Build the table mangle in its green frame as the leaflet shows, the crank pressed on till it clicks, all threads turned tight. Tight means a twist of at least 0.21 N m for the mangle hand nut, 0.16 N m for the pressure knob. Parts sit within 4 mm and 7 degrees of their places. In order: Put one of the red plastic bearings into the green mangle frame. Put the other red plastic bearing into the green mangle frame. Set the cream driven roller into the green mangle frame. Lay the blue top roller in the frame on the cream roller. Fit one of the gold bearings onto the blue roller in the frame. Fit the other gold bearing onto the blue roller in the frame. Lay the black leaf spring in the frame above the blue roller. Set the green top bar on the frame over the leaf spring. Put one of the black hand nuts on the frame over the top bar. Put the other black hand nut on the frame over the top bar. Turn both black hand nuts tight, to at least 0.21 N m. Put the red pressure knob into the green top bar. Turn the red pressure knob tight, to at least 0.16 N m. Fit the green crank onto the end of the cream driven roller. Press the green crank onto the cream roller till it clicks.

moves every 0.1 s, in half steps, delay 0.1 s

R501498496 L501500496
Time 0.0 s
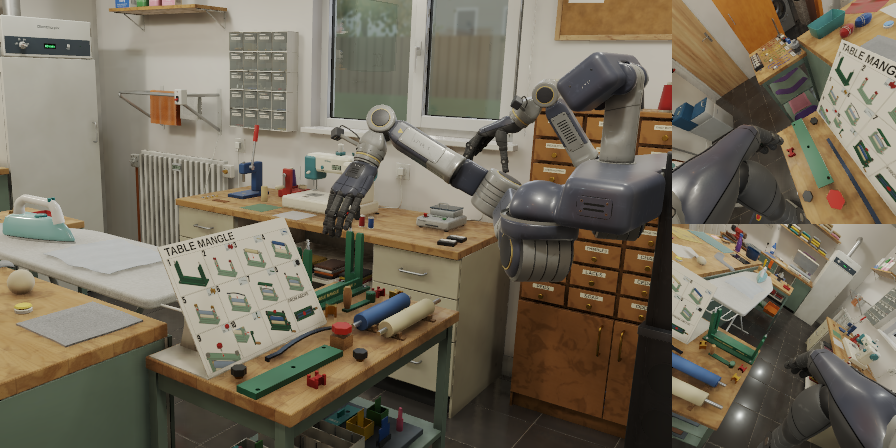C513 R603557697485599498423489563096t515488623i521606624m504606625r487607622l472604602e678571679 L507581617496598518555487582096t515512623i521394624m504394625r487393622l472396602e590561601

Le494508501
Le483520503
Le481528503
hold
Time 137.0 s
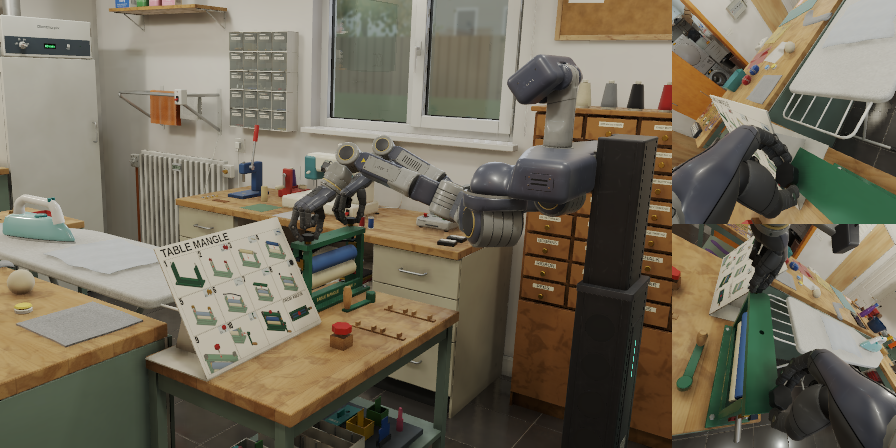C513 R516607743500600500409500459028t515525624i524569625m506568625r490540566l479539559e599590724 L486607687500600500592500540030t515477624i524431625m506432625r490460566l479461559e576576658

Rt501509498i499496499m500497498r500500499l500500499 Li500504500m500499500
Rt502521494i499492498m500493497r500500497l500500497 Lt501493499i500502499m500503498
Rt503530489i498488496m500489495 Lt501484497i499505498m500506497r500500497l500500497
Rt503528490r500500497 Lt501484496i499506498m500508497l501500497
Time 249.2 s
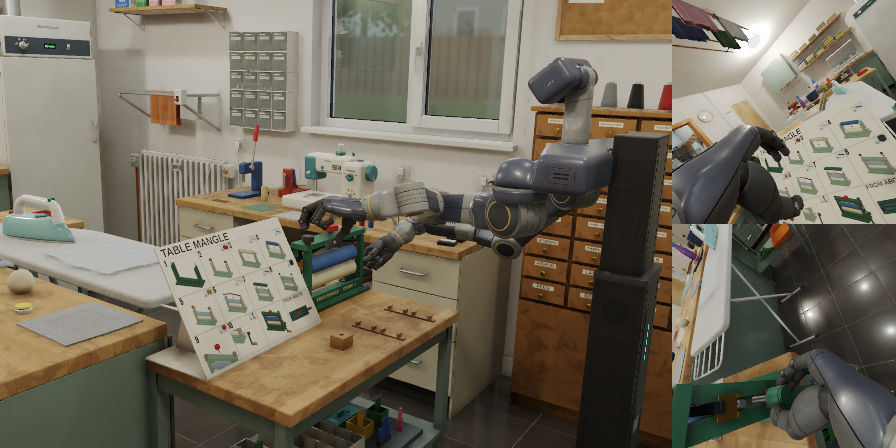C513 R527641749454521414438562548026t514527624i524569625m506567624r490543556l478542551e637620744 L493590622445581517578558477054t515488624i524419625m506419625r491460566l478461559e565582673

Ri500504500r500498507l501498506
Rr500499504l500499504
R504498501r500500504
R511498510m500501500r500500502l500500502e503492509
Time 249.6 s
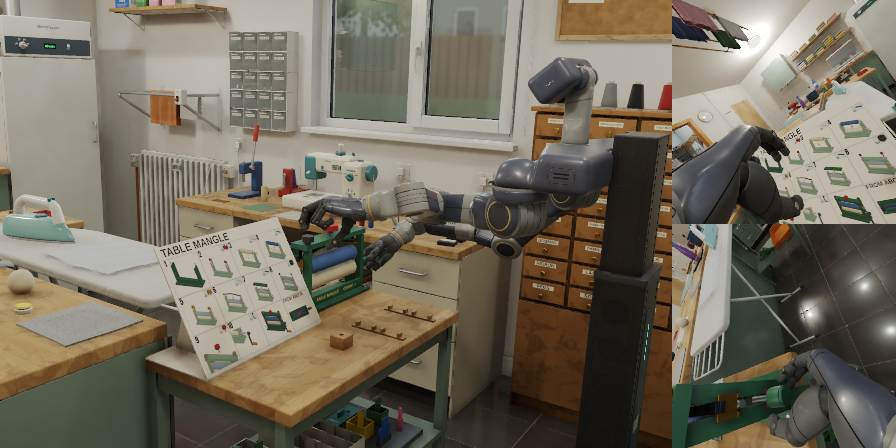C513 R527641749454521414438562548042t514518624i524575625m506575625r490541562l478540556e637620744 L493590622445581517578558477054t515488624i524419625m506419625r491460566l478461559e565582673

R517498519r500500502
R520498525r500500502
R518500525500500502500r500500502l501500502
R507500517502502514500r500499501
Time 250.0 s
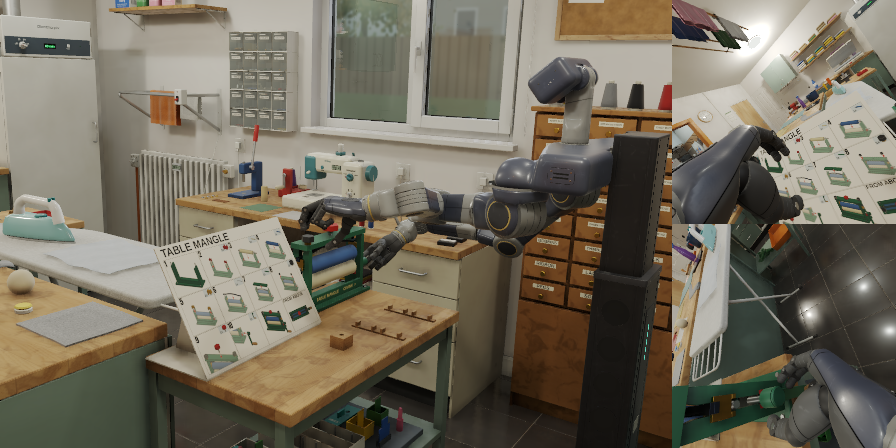C513 R529641753454521414438562548043t514518624i524575625m506576625r490541565l478539558e639619745 L493590622445581517578558477054t515488624i524419625m506419625r491460566l478461559e565582673

R494504511504504527500r500499501
R489506508503506531500
R489506508503506531500
R490506511503506531500
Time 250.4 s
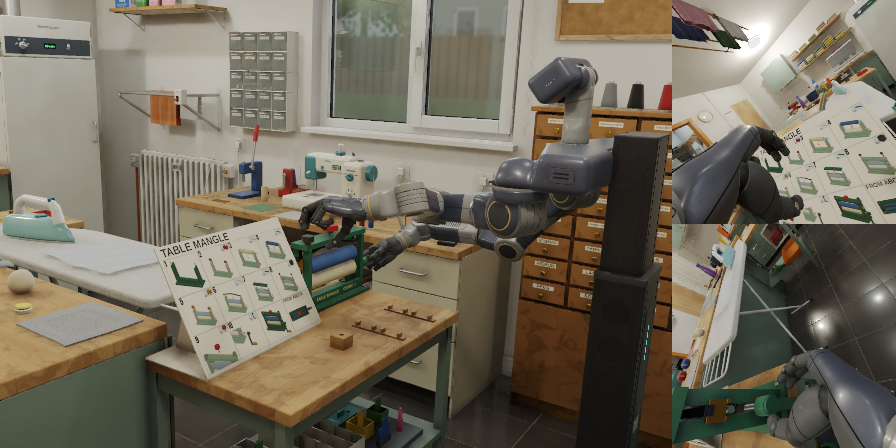C513 R529642757449515415430550551043t514518624i524575625m506576625r490540566l479539560e639623742 L494590622445581517578558477054t515488624i524419625m506419625r491460566l478461559e565582673

R491506509503506531500
R489506508505506533500
R489506506505506531500
R488504496503504519500
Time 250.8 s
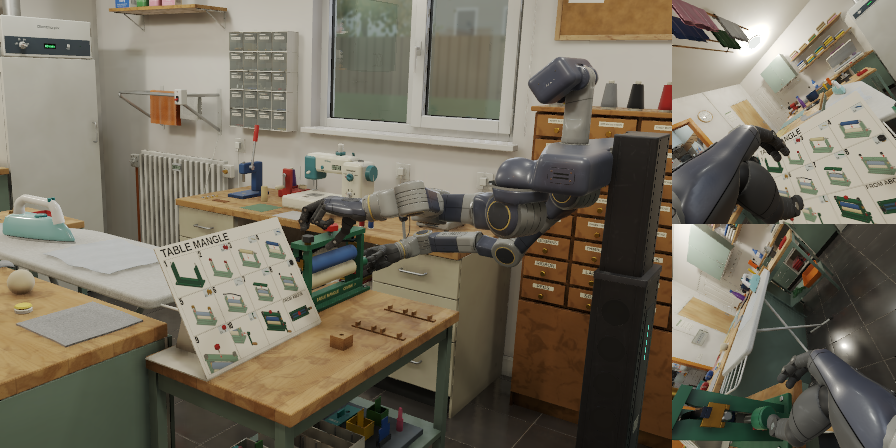C513 R526643760443504418423531555043t514518624i524575625m506576625r490540566l479539560e636625738 L494590622445581517578558477054t515488624i524419625m506419625r491460566l478461559e565582673

R486500484
R488496476500498500500
R488496474498496500500
R483496465498494500500t501500501
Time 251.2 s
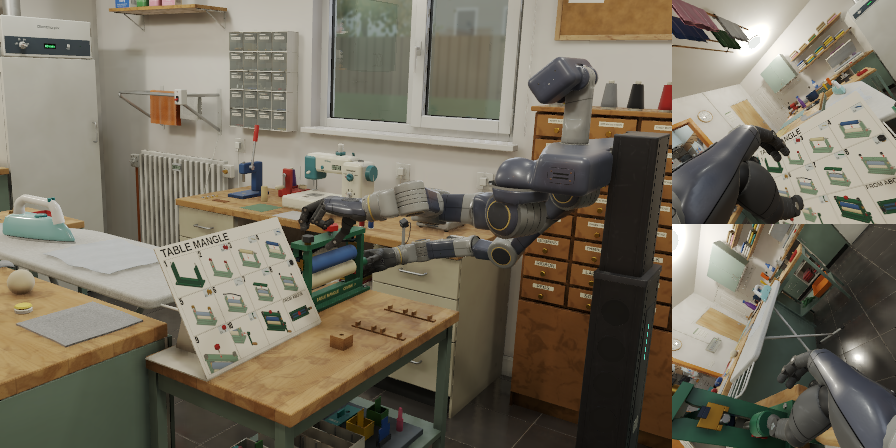C513 R523644759441500419421524557043t514518623i524575625m506576625r490540566l479539560e634626736 L494590622445581517578558477054t515488624i524419625m506419625r491460566l478461559e565582673

R478496458498494500500
R474494449500492500500t502499502
R470494443t503498502
R472496445502496498500
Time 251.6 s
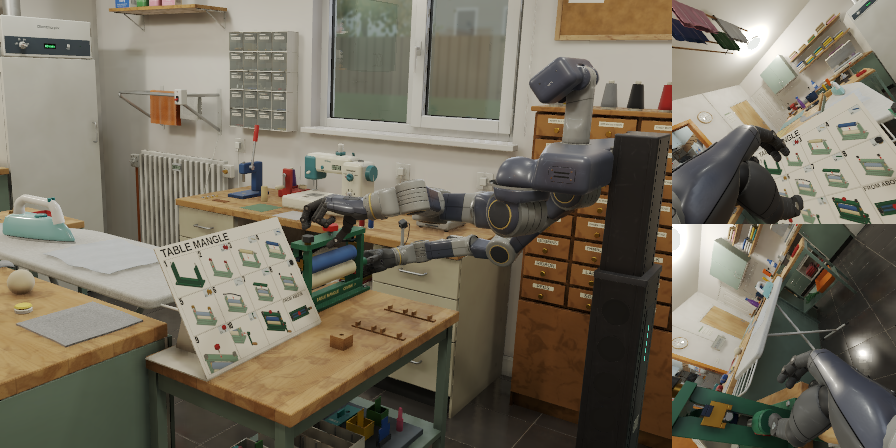C513 R523643758444496417419525553041t513520623i524575625m506576625r490540566l479539560e631624736 L494590624444581517578558476054t515488624i524419625m506419625r491460566l478461559e565582673

R472496445t505497502
Rt505496502
Rt506495502
R472496447t506494502
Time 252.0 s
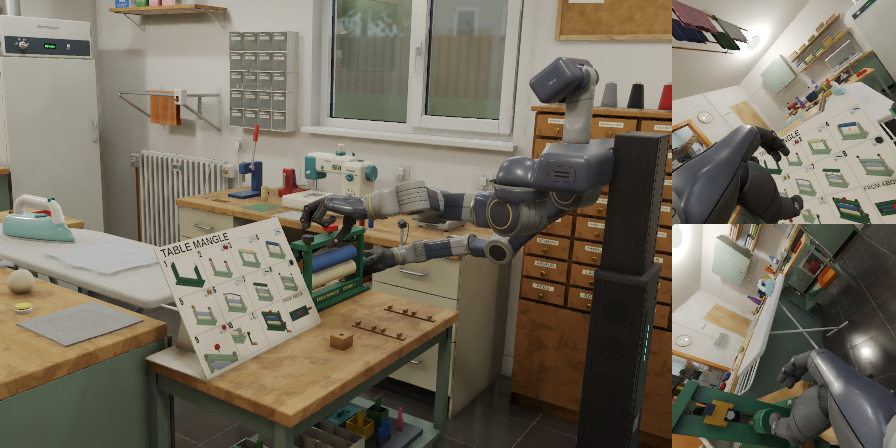C513 R523643757446496416418525551040t512521623i524575625m506576625r490540566l479539560e630623736 L494590624444581517578558476054t515488624i524419625m506419625r491460566l478461559e564582672

R483498465507504497500t507494503
R495498483507508497500t507493503
R504498501507510497500e522512501
R512496512507510495500t506493501
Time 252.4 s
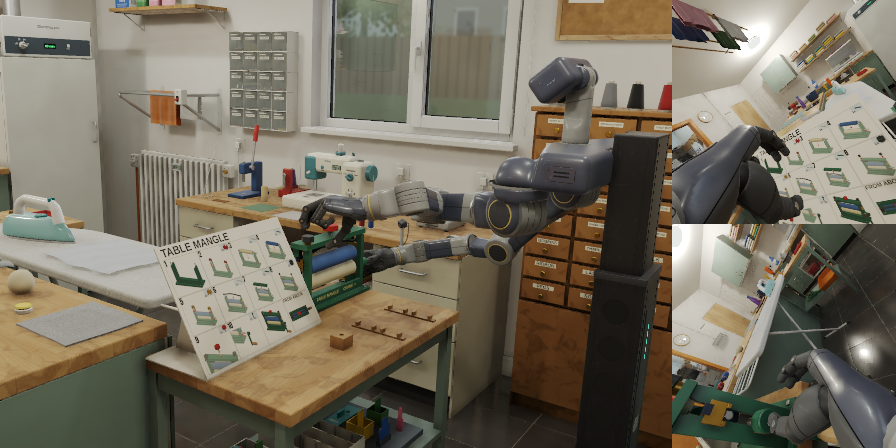C513 R523644758445497416419525553041t514520625i524575625m506576625r490540566l479539560e631624736 L494590623445581517578558477054t515488624i524419625m506419625r491460566l478461559e564582672

R517490507516504490500t506493501
R521488497525498484500t501498500
R520488489528494478500t496503499
R516486486530492478500
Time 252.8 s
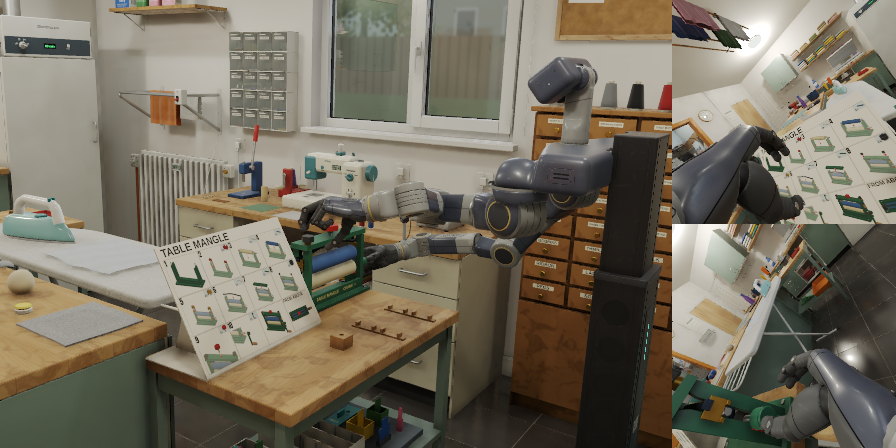C513 R526643758444511418421524556048t520513626i524575625m506576625r490540566l479539560e637626738 L493590621445581517578558477054t515488624i524419625m506419625r491460566l478461559e565582672

R515484484530490478500
R513484482527492480500t498502499
R502490476516496488500
R488496472
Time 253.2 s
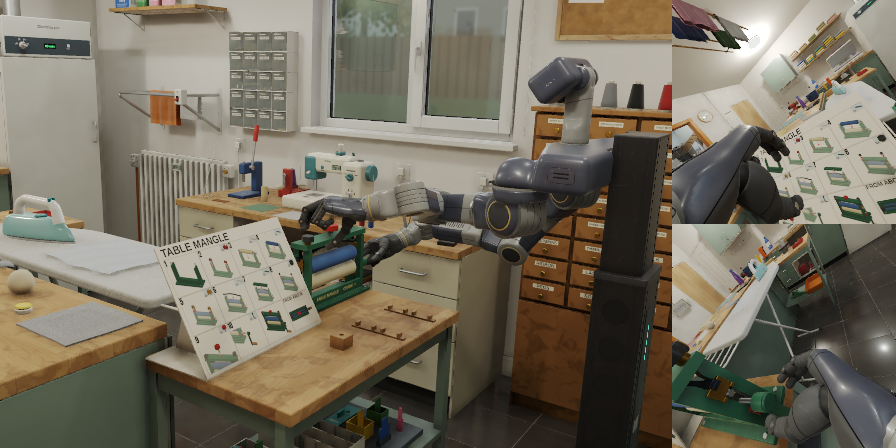C513 R530641756453537420422524557043t516517625i524575625m506576625r490540566l479539560e642624742 L493590622445581517578558477054t515488624i524419625m506419625r491460566l478461559e565582673

R481500469500498498500
R480500471
R489498482
hold
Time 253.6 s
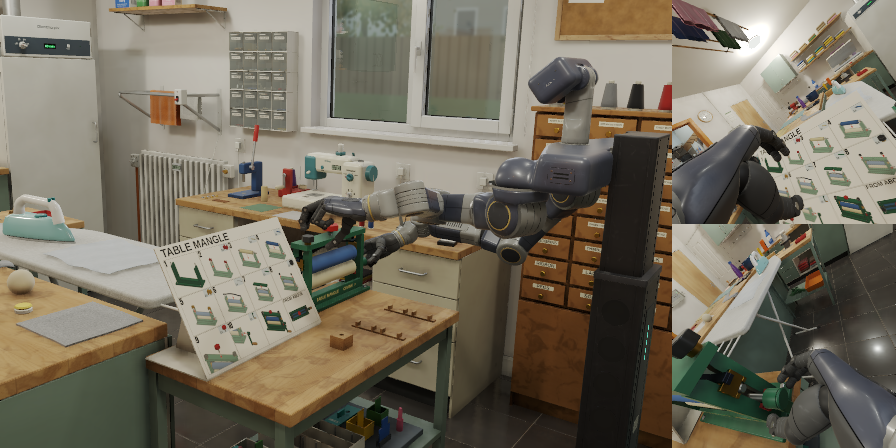C513 R526641750455539420422525557042t515518624i524575625m506576625r490540566l479539560e641624741 L493590622445581517578558477054t515488624i524419625m506419625r491460566l478461559e565582673

hold
hold
Rt500508500i500493500m500492500
Rt500512500i500489500m500489500
Rt500511500i500489500m500489500
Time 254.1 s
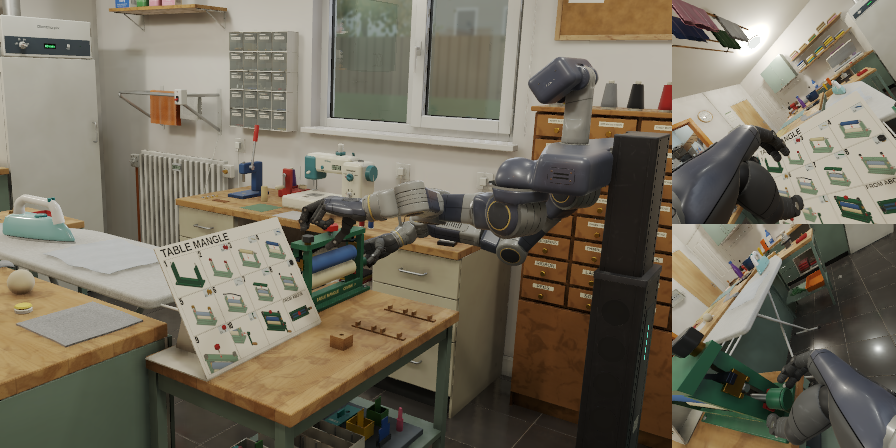C513 R526641749455539420422525557040t515519624i524574625m506575625r490540566l479539560e640624741 L494590622445581517578558477054t515488624i524419625m506419625r491460566l478461559e565582673

Rt500502500i500499500m500499500
Rt501511497i499496499m500496498r500500498l500500498
Rt502524491i498490496m500490495r500500497
Rt504532486i498485495m500485494l500500497
